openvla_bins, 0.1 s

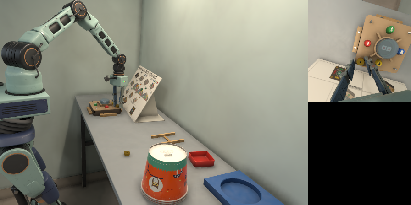R -225 8 1480, -7 95 31, -80 -23 55, 36. Base. Camera 543, 7 -95 -31

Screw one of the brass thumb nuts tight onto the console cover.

128 128 128 131 85 114 67 128 128 128
